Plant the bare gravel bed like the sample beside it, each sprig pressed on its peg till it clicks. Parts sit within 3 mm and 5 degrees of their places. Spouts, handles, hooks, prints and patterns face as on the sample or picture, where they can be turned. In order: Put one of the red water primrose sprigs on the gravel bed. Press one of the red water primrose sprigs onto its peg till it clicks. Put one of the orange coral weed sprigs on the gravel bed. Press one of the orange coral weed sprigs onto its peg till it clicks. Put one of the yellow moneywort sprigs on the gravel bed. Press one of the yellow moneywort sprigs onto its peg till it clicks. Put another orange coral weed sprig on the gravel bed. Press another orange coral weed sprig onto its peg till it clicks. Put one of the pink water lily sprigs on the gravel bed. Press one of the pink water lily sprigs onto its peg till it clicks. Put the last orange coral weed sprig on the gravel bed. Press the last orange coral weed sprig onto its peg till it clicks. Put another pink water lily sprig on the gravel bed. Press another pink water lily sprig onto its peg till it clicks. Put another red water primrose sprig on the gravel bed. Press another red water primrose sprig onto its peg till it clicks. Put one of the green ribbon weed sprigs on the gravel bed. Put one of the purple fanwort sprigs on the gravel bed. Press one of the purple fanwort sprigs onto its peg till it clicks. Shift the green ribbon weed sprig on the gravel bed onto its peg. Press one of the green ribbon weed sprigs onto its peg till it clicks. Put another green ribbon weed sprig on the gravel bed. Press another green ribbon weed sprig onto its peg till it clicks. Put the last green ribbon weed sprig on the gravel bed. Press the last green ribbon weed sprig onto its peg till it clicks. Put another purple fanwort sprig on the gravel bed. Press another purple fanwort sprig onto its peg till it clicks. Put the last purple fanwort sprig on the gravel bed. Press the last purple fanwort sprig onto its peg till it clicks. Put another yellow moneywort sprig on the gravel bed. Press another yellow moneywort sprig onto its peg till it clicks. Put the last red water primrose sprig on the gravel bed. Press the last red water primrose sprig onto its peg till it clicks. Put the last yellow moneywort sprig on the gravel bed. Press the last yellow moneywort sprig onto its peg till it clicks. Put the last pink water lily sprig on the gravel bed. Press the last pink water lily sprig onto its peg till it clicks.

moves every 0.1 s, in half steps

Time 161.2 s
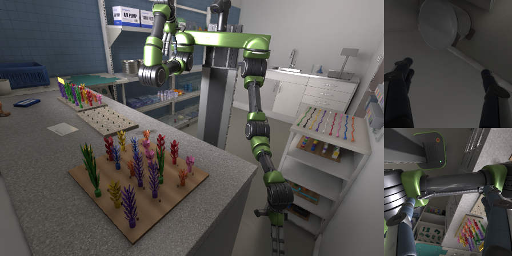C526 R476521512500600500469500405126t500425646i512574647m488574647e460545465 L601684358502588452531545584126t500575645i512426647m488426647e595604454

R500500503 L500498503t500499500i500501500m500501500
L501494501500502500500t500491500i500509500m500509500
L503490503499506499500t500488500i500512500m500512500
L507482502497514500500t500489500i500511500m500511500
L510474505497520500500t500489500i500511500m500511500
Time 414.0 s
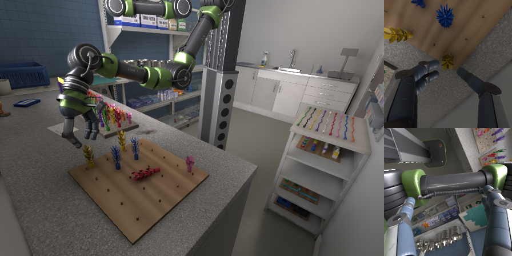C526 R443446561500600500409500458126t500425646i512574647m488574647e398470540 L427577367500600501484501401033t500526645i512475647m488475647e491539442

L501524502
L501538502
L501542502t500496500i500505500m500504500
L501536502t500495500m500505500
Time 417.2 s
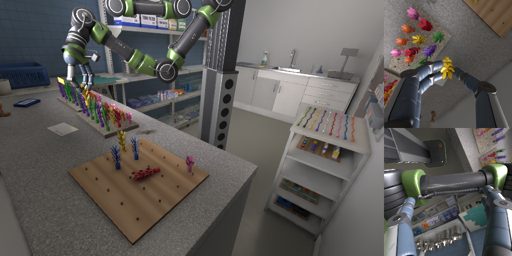C526 R443446561500600500409500458126t500425646i512574647m488574647e398470540 L401551422500600501485501401016t500517645i512483646m488485646e476537462

L441472636
L441472636
L441472636
L441472636501498502500
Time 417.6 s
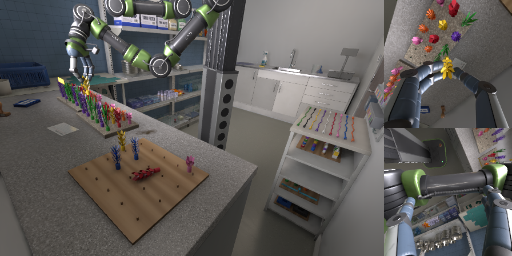C526 R443446561500600500409500458126t500425646i512574647m488574647e398470540 L391547444499600502486502401016t500517645i512483646m488485646e469533471

L441476636
L442486635
L443504632501500502500
L446526627
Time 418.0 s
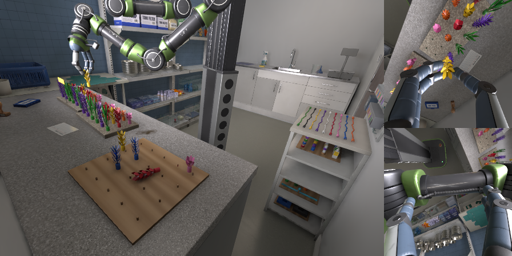C526 R443446561500600500409500458126t500425646i512574647m488574647e398470540 L381545465499600503487502401016t500517645i512483646m488485646e462527480

L457562602503500500500
L468590575
L483606542
L494606521
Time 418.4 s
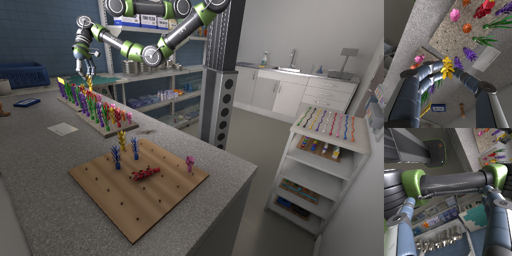C526 R443446562500600500409500458126t500425646i512574647m488574647e398470540 L375556479499600503487503401016t500517645i512483646m488485646e460525487

L502592506
L506574501
L504554499
L503536500
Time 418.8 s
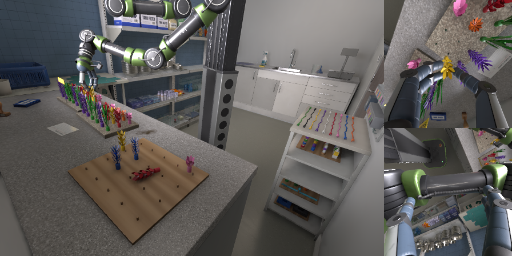C526 R443446561500600500409500458126t500425646i512574647m488574647e398470540 L375570480499600504487504401016t500517645i512483646m488485646e463527487

L502524499
L503514497
Lt500497499i500504499m500500501
L504502499m500501500
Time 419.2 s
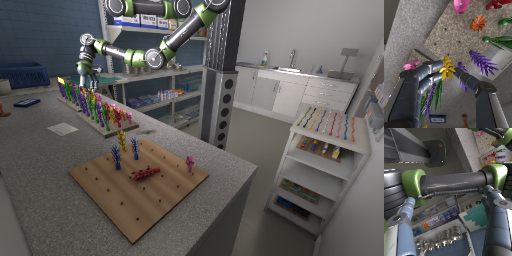C526 R443446561500600500409500458126t500425646i512574647m488574647e398470540 L374573480499600504487504401019t500518645i512482646m488483646e463528487

hold
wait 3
L503498497
hold
L505498496
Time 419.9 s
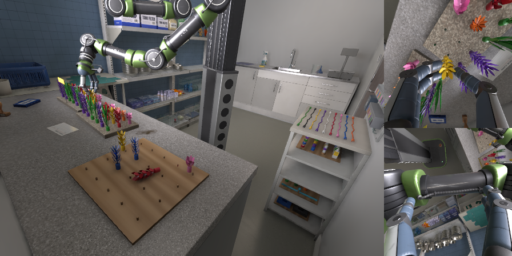C526 R443446561500600500409500458126t500425646i512574647m488574647e398470540 L375573480499600504487503401020t500519645i512481647m488483647e463528487

hold
hold
hold
hold
L501500502494500502500
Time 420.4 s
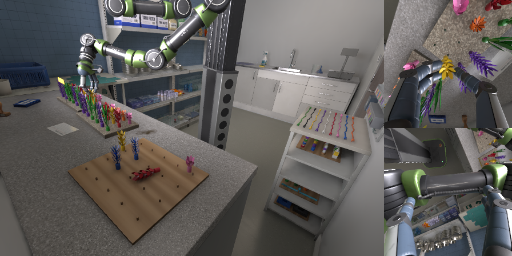C526 R443446561500600500409500458126t500425646i512574647m488574647e398470540 L375573479499600504487503401020t500519645i512481647m488483647e464528486

L501502502490500503500
L501504504485500504500
L501504504485500504500
hold
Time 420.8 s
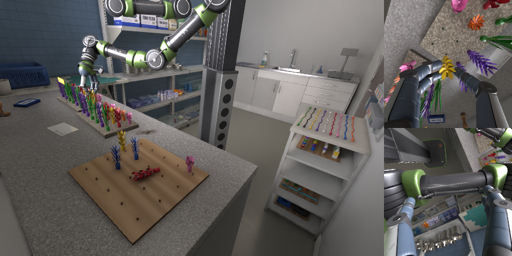C526 R443446561500600500409500458126t500425646i512574647m488574647e398470540 L374574480497600496487496401020t500519645i512481647m488483647e464529488

L503502503
L503500500
hold
hold
L503516497
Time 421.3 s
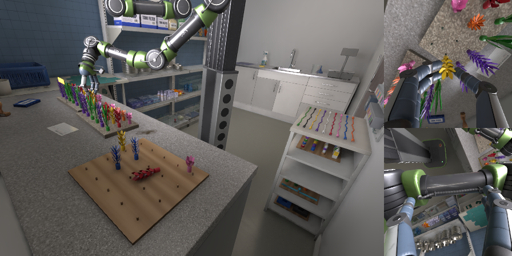C526 R443446561500600500409500458126t500425646i512574647m488574647e398470540 L374574480496600495487495401020t500519645i512481647m488483647e464529489

L503530497
L503540497
L503536500
L503528500
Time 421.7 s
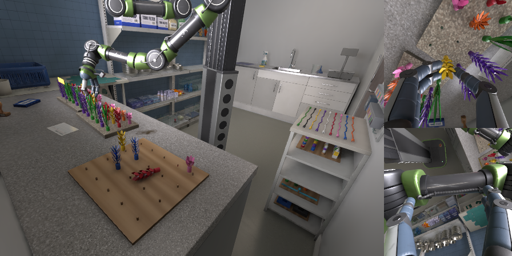C526 R443446561500600500409500458126t500425646i512574647m488574647e398470540 L374579480496600495487495401020t500519645i512481647m488483647e465529489

L503520500
hold
hold
hold
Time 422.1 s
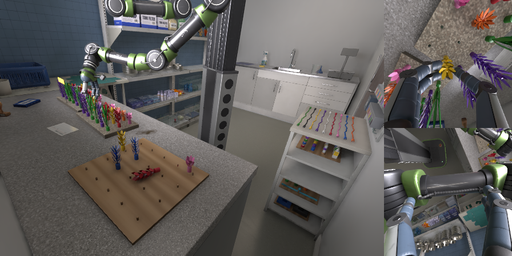C526 R443446561500600500409500458126t500425646i512574647m488574647e398470540 L374582480496600495487495401020t500519645i512481647m488483647e465529489

hold
L504500499t500497499i500504499m500502499
L506500498t500499500i500501500m500501500
Lt500501500i500499500m500499500
Lt500502500i500498500m500498500
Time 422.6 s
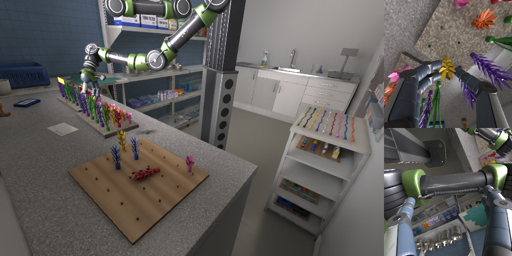C526 R443446561500600500409500458126t500425646i512574647m488574647e398470540 L374582480496600495487495401021t500520645i512480647m488482647e465529489

L504486499t500503500i500497500m500496500
L504474499t500504500i500496500m500496500
L503462500t500503500m500496500
L503458500503500497500t500495500i500506499m500505500
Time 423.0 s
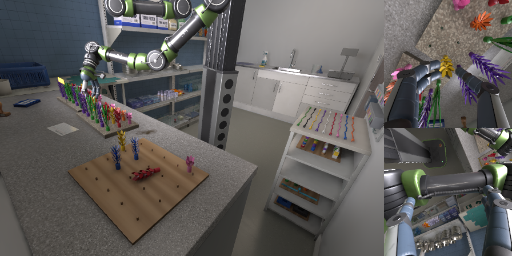C526 R443446561500600500409500458126t500425646i512574647m488574647e398470540 L375580480496600495487495401029t500524645i512477647m488478647e465529489

L502464499505500496500t500495500i500506499
L503474497506498495500t500495500i500506500
L503484497506500495500t500495500i500505500m500506500
L503490497506500495500t500495500i500505500m500506500
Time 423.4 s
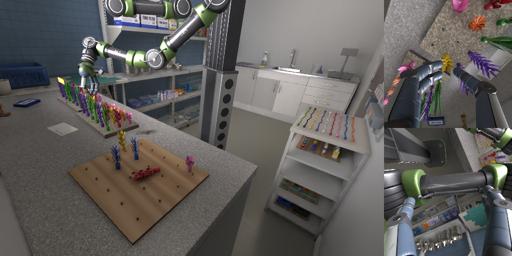C526 R443446561500600500409500458126t500425646i512574647m488574647e398470540 L375575480498600498487498401017t500518645i512483647m488484647e464528488

Lt500495500i500506500m500506500
Lt500495500i500505500m500506500
L503500500t500495500i500505500m500506500
L503502500t500495500i500506500m500506500
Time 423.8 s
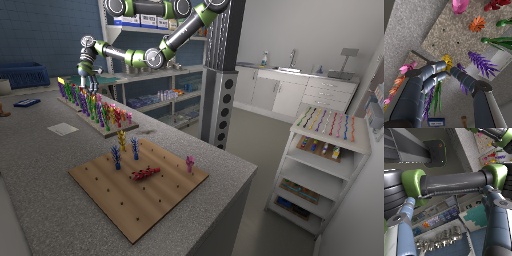C526 R443446561500600500409500458126t500425646i512574647m488574647e398470540 L375575480500600500487500401004t500512645i512489647m488491647e463527488

L503504500t500495500i500506500
L503506500t500495500i500505500
L503508500t500497499i500503499m500504499
L503510500t500493497i500505497m500506497
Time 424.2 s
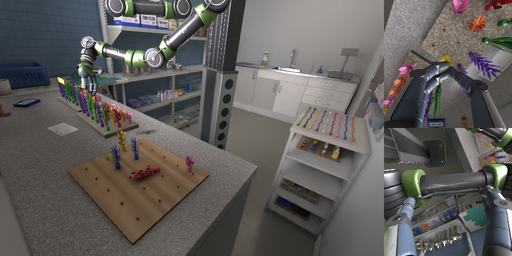C526 R443446561500600500409500458126t500425646i512574647m488574647e398470540 L375576480500600500487500401000t500506645i512495647m488495647e463527488

L503514500t500491495i500507496m500508496
L503518500t500493497i500506498m500506497
L504522502t500499499i500501500m500501499
L504526502t500498499i500502499m500502499
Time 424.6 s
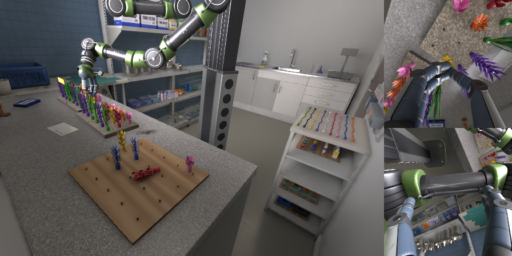C526 R443446562500600500409500458126t500425646i512574647m488574647e398470540 L374577480500600499487499401000t500504644i512497645m488498646e463527488

L504526502t500494497i500504498m500505498
Lt500491497i500506498m500507498
L503526500502500499500
hold
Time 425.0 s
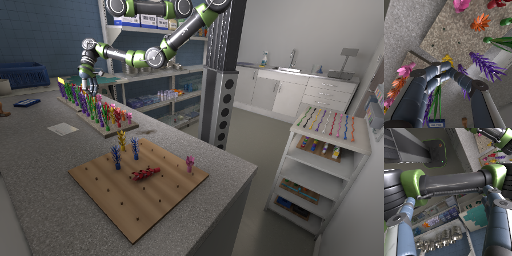C526 R444446561500600500409500458126t500425646i512574647m488574647e398470540 L374577480499600499487499401000t500505644i512497645m488498645e462527488

hold
hold
L506510501t500494497i500503498m500504498
L506494501t500505500i500493500m500493500
L504472499t500517501i500484501m500482501
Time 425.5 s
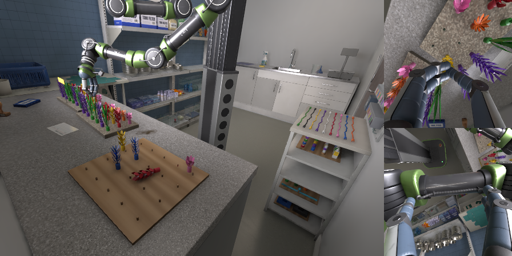C526 R443446561500600500409500458126t500425646i512574647m488574647e398470540 L375577480500600500487500401000t500506643i512495645m488496645e463527488

L509448495t500519502i500484501m500483501
L522420479500498500500t500517502i500483502m500483502
L540410460502496499500m500490501
L559418433500492497500
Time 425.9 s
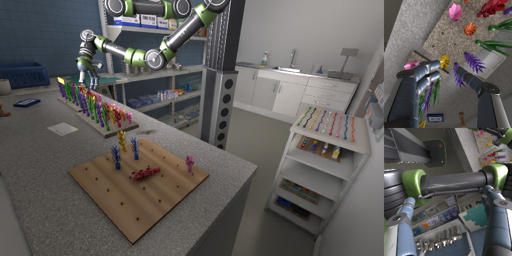C526 R443446562500600500409500458126t500425646i512574647m488574647e398469540 L377566477500600500488500401031t500525646i512477647m488477647e464529487

L574436411502488496500m500497500
L585460395501484494500i500499500
L591480387502484493500
L595494386501484494500
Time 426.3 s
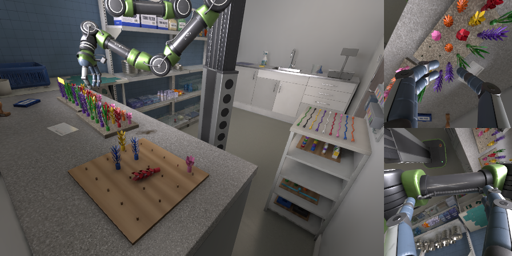C526 R443446561500600500409500458126t500425646i512574647m488574647e398470540 L390560461503600501496501400033t500526646i512475647m488475647e470534480

L597500388499486498500t500503500i500497500m500497500
L598504386497486500500
L598504386496486498500
L597506385495484497500
